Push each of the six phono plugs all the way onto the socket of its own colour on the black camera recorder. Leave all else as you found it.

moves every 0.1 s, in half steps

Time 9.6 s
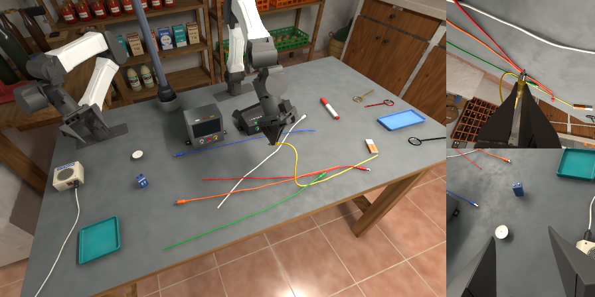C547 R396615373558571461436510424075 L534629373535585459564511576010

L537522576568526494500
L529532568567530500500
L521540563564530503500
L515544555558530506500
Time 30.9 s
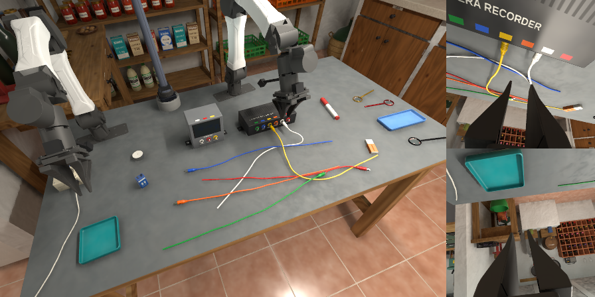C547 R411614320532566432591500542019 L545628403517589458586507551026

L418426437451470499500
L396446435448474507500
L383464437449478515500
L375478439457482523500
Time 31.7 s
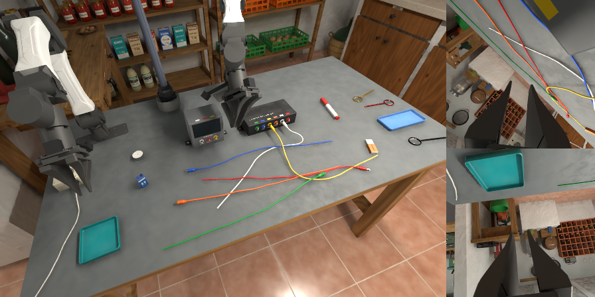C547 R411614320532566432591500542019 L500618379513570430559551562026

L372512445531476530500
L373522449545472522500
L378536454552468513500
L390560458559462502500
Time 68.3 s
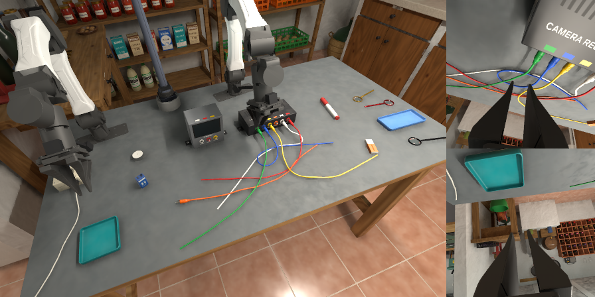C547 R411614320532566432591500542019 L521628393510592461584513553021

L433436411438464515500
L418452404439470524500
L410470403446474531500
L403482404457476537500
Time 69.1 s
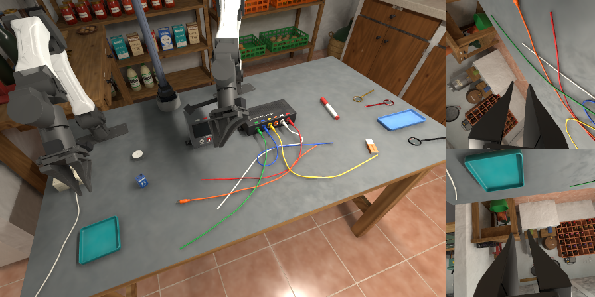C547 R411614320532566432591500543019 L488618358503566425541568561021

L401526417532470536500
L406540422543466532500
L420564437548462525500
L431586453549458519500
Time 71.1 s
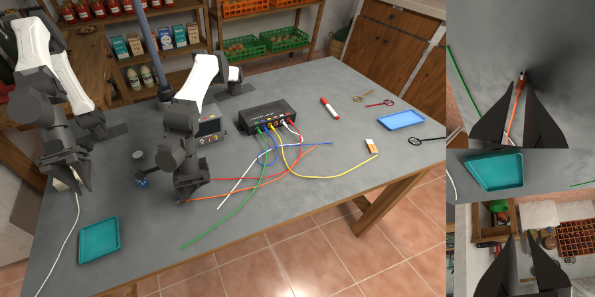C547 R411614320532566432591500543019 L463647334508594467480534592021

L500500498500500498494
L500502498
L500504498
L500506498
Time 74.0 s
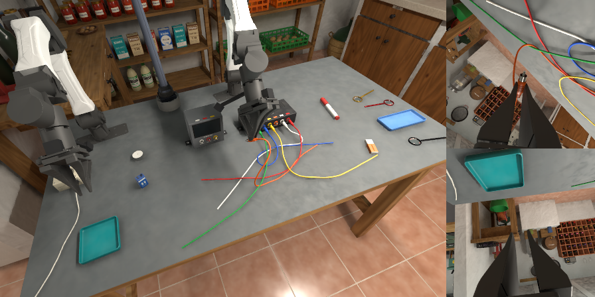C547 R411614321532566432591500543019 L517618367517569430564547561010

L613518583557522478500
L607530582563524487500
L597544580565528497500
L576564573564532505500
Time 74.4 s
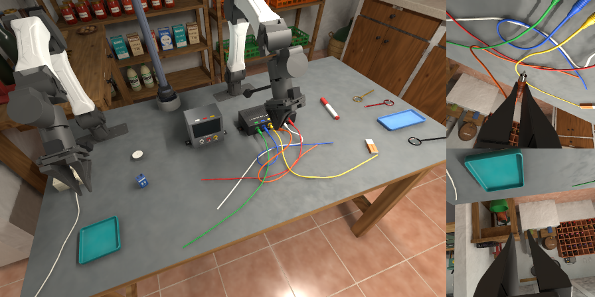C547 R411614321532566432591500543019 L535622380518587454576518563010

L555578567561536513500
L534582559548536515500
L519576552536532515500
L506556546523524510500
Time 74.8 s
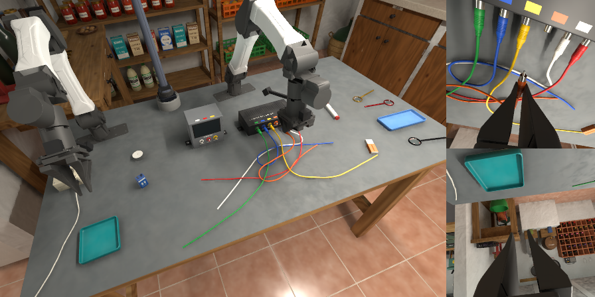C547 R411614320532566432591500542019 L545638394503599489589503546010

L497534540513514506500
L492516535508508503500
L491506529
L493500517500502502500
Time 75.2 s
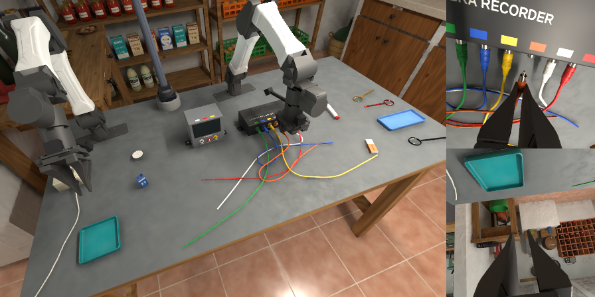C547 R411614321532566432591500543019 L544642401500600495592502540010

L497500508
hold
hold
L503502505502500500500
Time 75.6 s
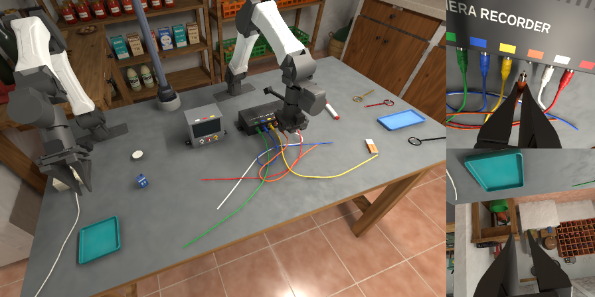C547 R411614321532566432591500543019 L544642402499600495592503540010

L505504509504500501500
L502504513
L500502510
hold
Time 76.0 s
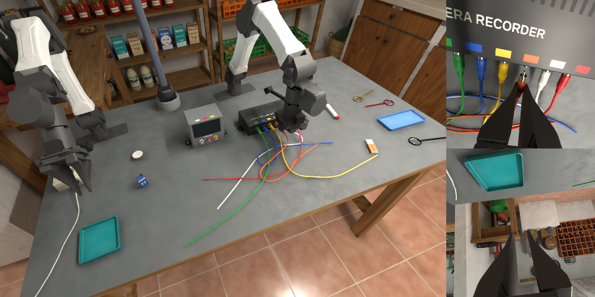C547 R411614321532566432591500543019 L544643403498600496592503540010

L501500504
hold
hold
L499498504
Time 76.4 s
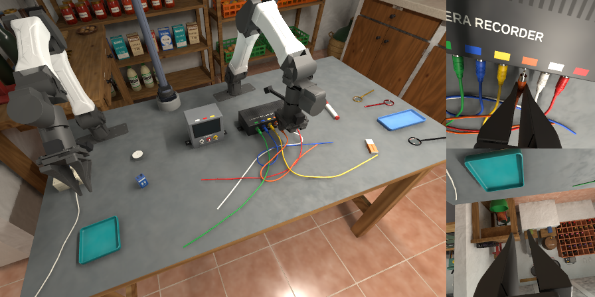C547 R411614321532566432591500543019 L544643404498600497592503540010

L496498511502502500500
L488496530509502504500
L482496544517500507500
L482494542517500507500
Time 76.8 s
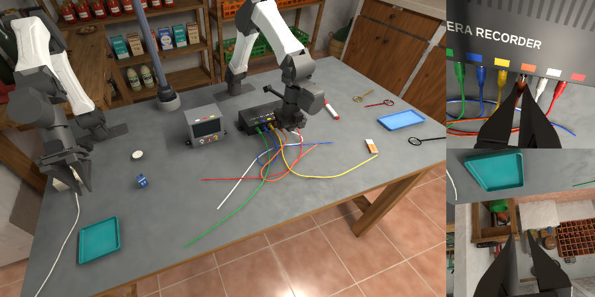C547 R411614320532566432591500543019 L543643406497600498592503539010

hold
hold
L469486572530500513500
L452476609546502518500
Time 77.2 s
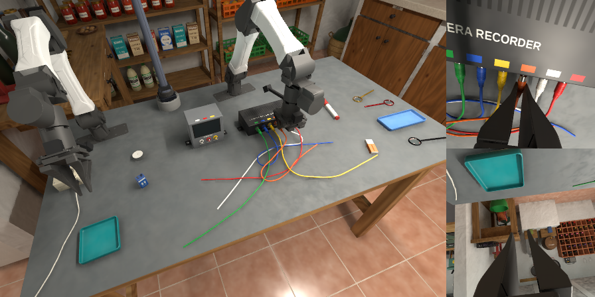C547 R411614321532566432591500543019 L543643407497600499592503539010

L435454651564502528500
L420436689585502537500
L415432694589502538500
L422434675581502535500
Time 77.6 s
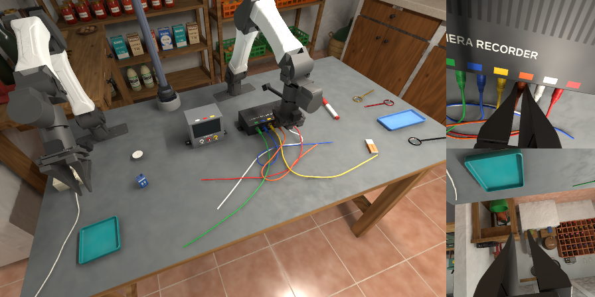C547 R411614320532566432591500542019 L542643410496600501592503540010

L442452634562502527500
L465474585540502517500
L488488534515500505500
L508496489494500497500
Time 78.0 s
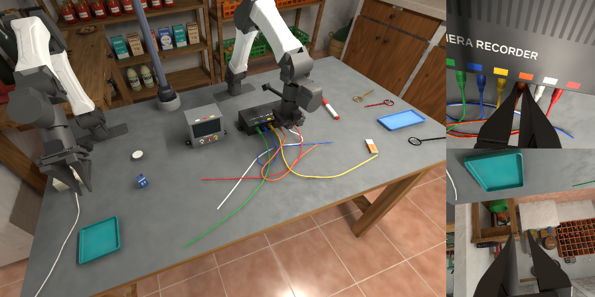C547 R411614321532566432591500543019 L542643408497600497592504539010

L513498482491500494500
L513498484
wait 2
L507498493497500495500
L504498499501500496511
L504498501
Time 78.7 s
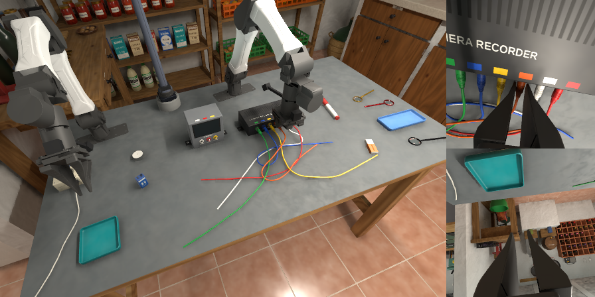C547 R411614321532566432591500543019 L543643408497600497592504539021

L504498501500500498500
hold
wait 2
L505482497496500497500
L505466493491500496500
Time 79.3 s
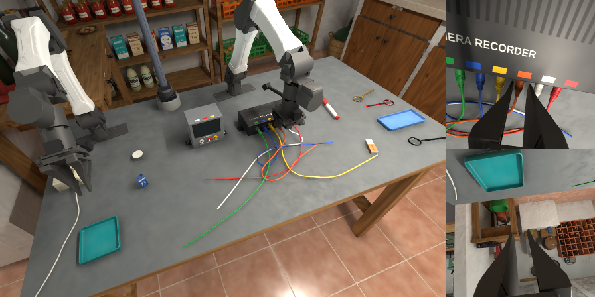C547 R411614321532566432591500543019 L543642408498600496592503540021

L503458494479500490500
L500458500468500484540
L497454508457502480540
L496448513451502477540
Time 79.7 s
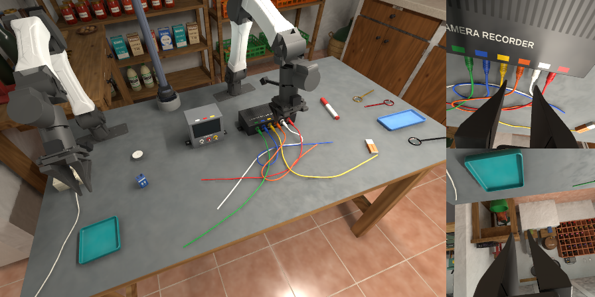C547 R411614321532566432591500542019 L543633407507597477592503539049

L492438521453500479526
L489430528460500485500
L486426532475500493500
L484430532487502502500
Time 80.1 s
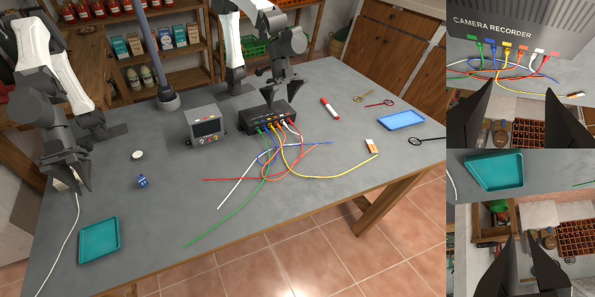C547 R411614321532566432591500543019 L542621412517586453592503538075

L488454522
L492478511
L497494504
hold
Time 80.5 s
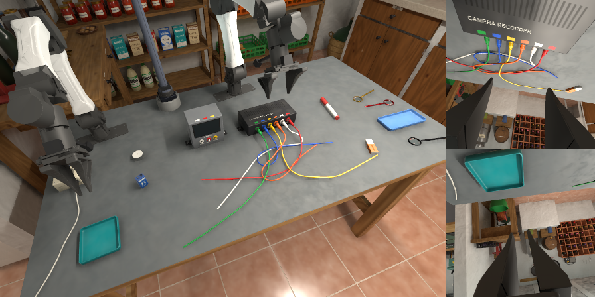C547 R411614321532566432591500543019 L540615415515586451592505538075

R500502502500502500540 L500498500500500500500
R500502502500502500540
R500500500502500500540
R500500500500500500525
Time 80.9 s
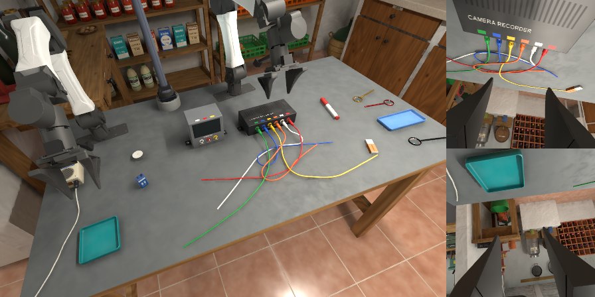C547 R411614321531566432591500542068 L540615415515586451592505538075

R500500500500500500500
hold
hold
hold
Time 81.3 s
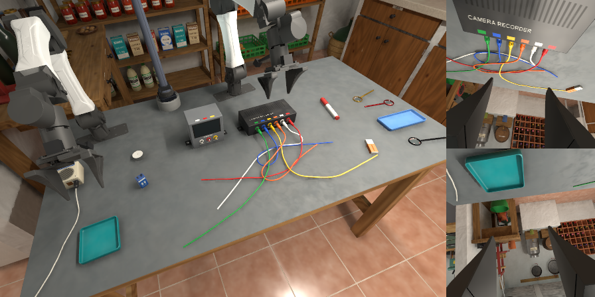C547 R411614321531566432591500542074 L540615415515586451593505538075

hold
hold
hold
hold
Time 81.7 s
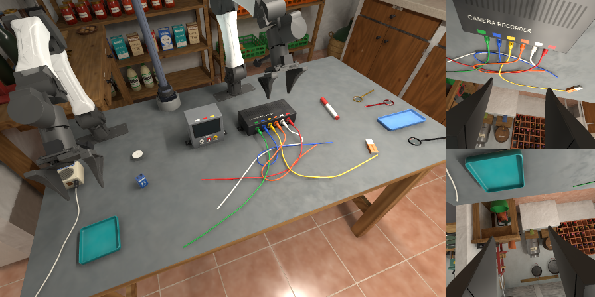C547 R411614321531566432591500542074 L540615415515586451593505538075

done
